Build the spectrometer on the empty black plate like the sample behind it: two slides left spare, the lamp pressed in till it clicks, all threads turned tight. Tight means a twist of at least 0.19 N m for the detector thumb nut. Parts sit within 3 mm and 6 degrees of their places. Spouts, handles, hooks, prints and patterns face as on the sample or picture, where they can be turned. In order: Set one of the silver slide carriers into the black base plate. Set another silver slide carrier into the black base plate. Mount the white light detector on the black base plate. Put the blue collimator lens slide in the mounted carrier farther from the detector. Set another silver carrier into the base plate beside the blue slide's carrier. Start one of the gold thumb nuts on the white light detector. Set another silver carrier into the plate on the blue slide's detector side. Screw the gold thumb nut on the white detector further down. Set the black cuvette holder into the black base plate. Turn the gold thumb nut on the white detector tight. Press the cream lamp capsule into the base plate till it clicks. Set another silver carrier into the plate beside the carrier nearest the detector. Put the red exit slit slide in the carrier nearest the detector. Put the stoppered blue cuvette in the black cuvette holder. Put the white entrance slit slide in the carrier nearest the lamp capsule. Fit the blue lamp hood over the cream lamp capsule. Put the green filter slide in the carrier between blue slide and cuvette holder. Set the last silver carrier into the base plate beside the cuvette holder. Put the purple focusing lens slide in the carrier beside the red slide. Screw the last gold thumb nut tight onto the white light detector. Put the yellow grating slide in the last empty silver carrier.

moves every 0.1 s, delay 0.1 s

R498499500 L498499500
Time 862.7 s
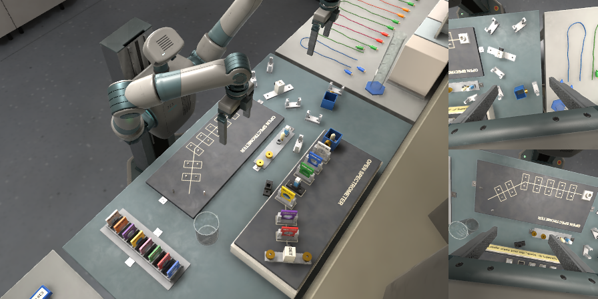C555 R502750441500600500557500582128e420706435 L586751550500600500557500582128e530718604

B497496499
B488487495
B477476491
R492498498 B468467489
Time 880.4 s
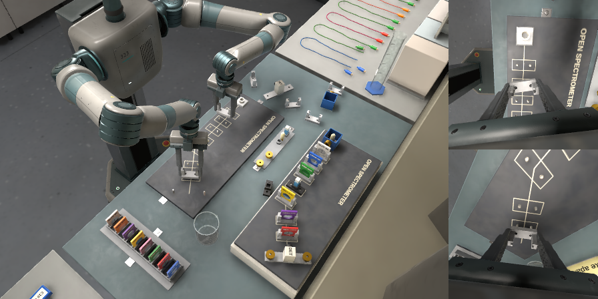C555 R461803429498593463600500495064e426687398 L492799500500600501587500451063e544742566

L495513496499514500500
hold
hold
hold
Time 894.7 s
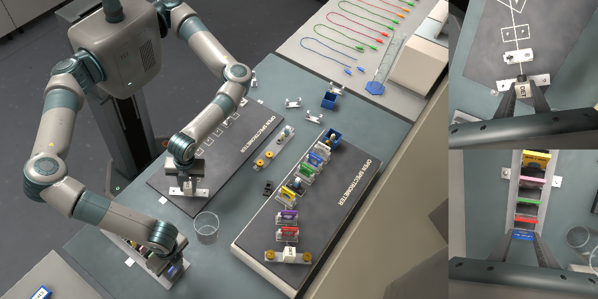C555 R452802340500600500562500579050e376710372 L461802412500600501600500494032e502736486

hold
L499501502500500500511
hold
hold
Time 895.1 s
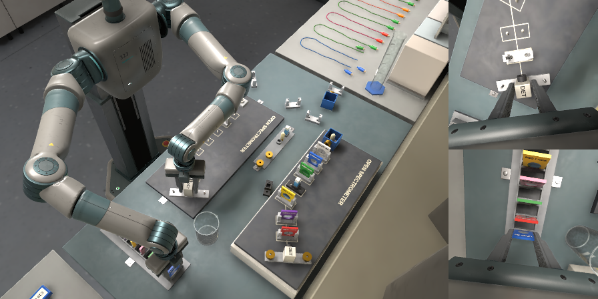C555 R452802340500600500562500579050e376710372 L461803412500600501600500494043e502737486

hold
R500498501 L500498501
R500493501 L500493501
R500485501 L500485502
R500470502 L500472503
R500456504500501500500 L501461505500501499500
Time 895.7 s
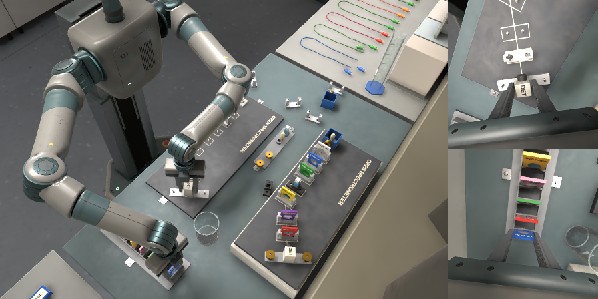C555 R452800340500600500562500579050e376709372 L460801412500600501600500494043e502736486

R502446512500504500500 L506464514500505499500
R504442521500508500500e498471506 L511473527500510500500
R508445534500512501500e500471507 L519486542500514500500
R511452545500514501500e503473507 L524493554500516500500
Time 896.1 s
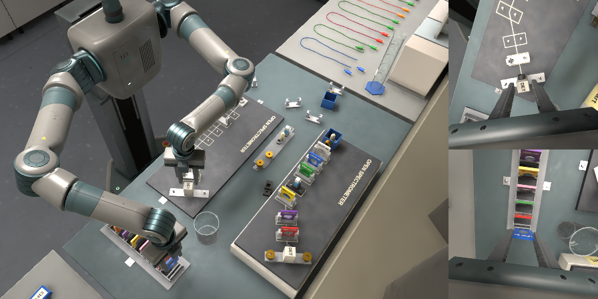C555 R453784342501600500565500576050e374702373 L462790416501600501599499489043e506730488

R513467553500515501500e505478507 L527498561500516500500
R513481556500515500500e507483506 L527499563501516500500
R512492557501515500500e509487505 L527500563501516501500
R512497557501515500500e512489505 L527500563501517500536
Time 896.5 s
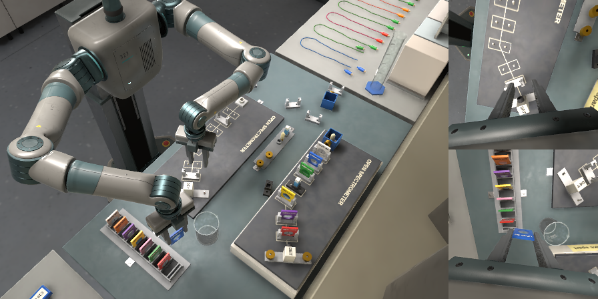C555 R457772359500600499577501564050e374693375 L471789435501600500596499471043e520730503

R513499557501515500500e516490505 L527500563501517500500
R514499558500515500500e518489506 L528500564501517500500
R513499557500515500500e520488507 L528499564501516500500
R513499557500515500500e523487509 L528500564501516500500
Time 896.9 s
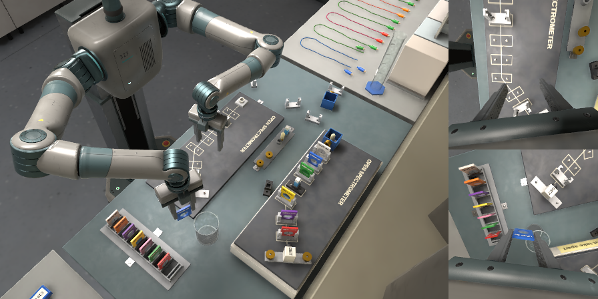C555 R462771378500600499587500549050e378688377 L480789456501600500588499452079e533731521

R513499557501515500500e525488510 L527499563501517500500
R513499557501515500500e527487511 L527499563501517500500
R513499557501515500500 L527499563501517500500
R513499557500515500500 L528500563501516500500
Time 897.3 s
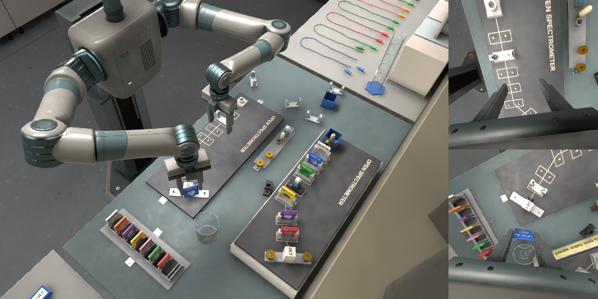C555 R466771397500600499595501532050e385683381 L490789477501600500576499435079e542732543

R513499558500515500500 L527500563501516500500
R513499557500515499500e534485519 L527500563501516500500
R513499557500515499500e535485521 L527499563501516500500
R512499556501515499500e535485523 L527499563501516500500
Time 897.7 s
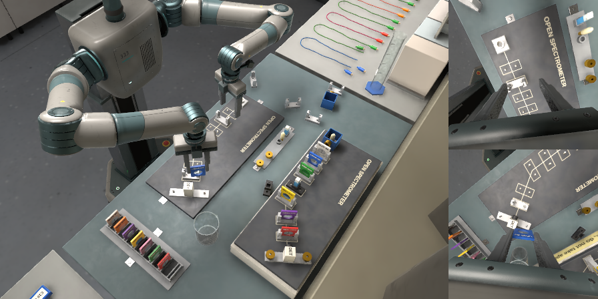C555 R471771417500600499599501515050e396678386 L499789499501600500562499422079e545732569

R513499556501515500500 L527499562500516500500
R513499556501515500500 L527499562500517500500
R513499556500515500500 L526499562500517500500e477493582
R512499556500515499500 L526500562501517500500
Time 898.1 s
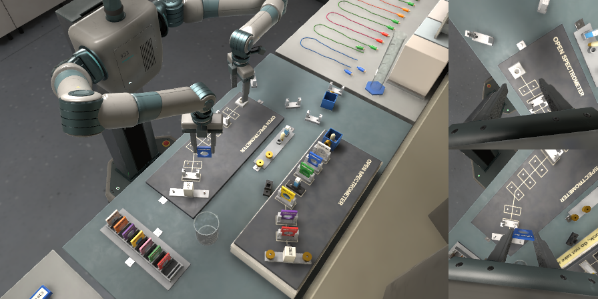C555 R476771436500600500600500496050e409672395 L509789521500600499546499411079e542731598

R512499556500515499500e537486535 L526503562501516500500
R512499555501515499500e536487537 L526508561501516500500
R512499555501515500500 L525517559500516499500
R512500555501515500500 L523525554500516499500
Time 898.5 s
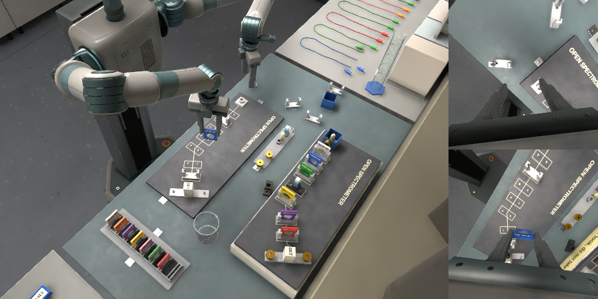C555 R481771456500600499598500478050e421667408 L519790542500600499527500404079e531729626

R512501555500515500500 L517523541500514499500
R512504555500515499500e533493546 L511516526501511499500
R512513555500515499500e535498548 L505508512
R512523554501515499500e537504550
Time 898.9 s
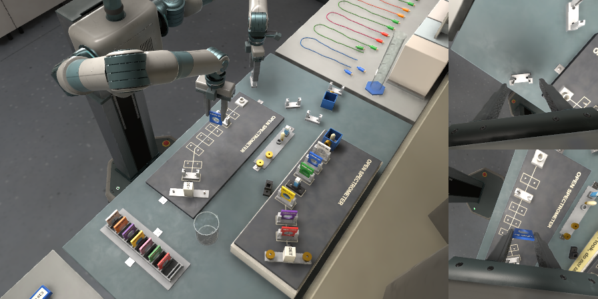C555 R485771475499600499592500461050e433664422 L525798558500600499511499401079e519728642

R511532551501515499500e537511548
R510535545500514499500 L499499500500500500500
R506528533500512499500
R503518520500509499500
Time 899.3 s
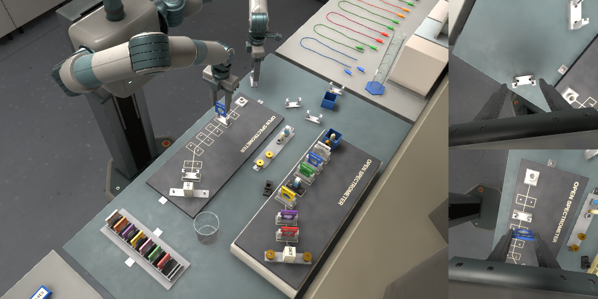C555 R490781493499600499584500445050e445666439 L526799559500600500508500400079e518728643

R500508509
hold
R499500500
hold
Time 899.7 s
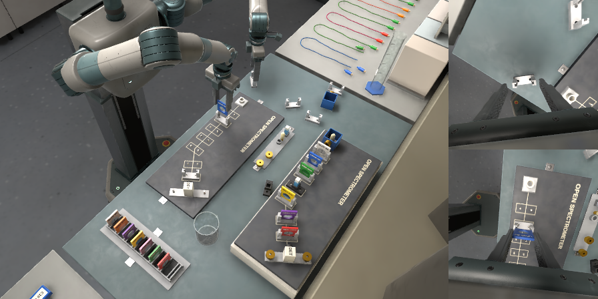C555 R491786498500600499579500439050e449667445 L526799559500600500508500400079e518728643

hold
hold
hold
hold
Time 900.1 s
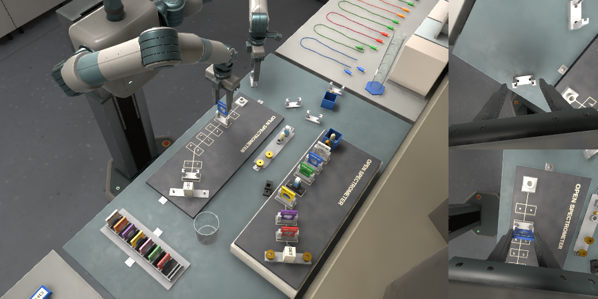C555 R491786498500600499579500439050e449667445 L526799559500600500508500400079e518728643

R498498499 L497499498
hold
hold
hold
hold
